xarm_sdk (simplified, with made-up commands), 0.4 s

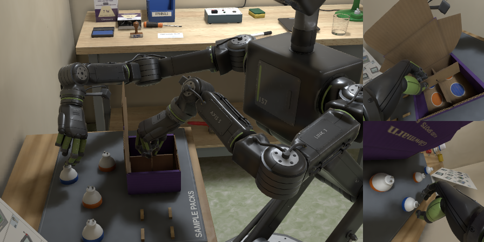R 642 -214 87, 42 -3 -91, 6 100 0, 36, tips 15 21 125, 23 73 125, 6 72 125, -10 40 66, -21 39 60. L 453 -88 105, 2 -11 -99, -90 43 -6, 0, tips 15 -42 124, 24 -54 125, 6 -54 125, -10 -43 56, -22 -42 51. Base. Camera 903 769 754, -46 -73 -50, -84 54 0
right.set_servo_cartesian([642.4, -213.5, 86.5, 179.9, 25.2, 176.4])
right.set_gripper_position(320)
right.move_thumb(15.0, 21.4, 124.5)
right.move_index(23.5, 72.5, 125.3)
right.move_middle(6.1, 72.4, 125.2)
right.move_ring(-10.0, 40.4, 66.3)
right.move_little(-21.4, 39.5, 59.9)
left.set_servo_cartesian([452.6, -88.5, 104.8, -176.4, -5.4, -115.9])
left.set_gripper_position(0)
left.move_thumb(14.7, -41.5, 124.2)
left.move_index(24.2, -54.2, 125.1)
left.move_middle(6.0, -54.5, 125.1)
left.move_ring(-10.0, -43.3, 55.5)
left.move_little(-21.8, -41.5, 50.7)
base.move(0.0, 0.0, 0.0)

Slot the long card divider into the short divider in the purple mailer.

right.set_gripper_position(322)
right.move_thumb(15.1, 21.2, 124.5)
right.move_index(23.9, 72.5, 125.4)
right.move_middle(6.6, 72.4, 125.3)
right.move_ring(-10.0, 40.4, 66.7)
right.move_little(-21.1, 39.5, 60.0)
left.set_servo_cartesian([451.8, -88.7, 93.8, -176.4, -5.4, -115.9])
left.move_thumb(16.8, -59.1, 117.2)
left.move_index(21.7, -45.7, 122.0)
left.move_middle(5.5, -46.5, 121.2)
left.move_ring(-10.2, -43.6, 55.3)
left.move_little(-21.4, -41.5, 50.7)
base.move(0.0, -0.1, 0.0)
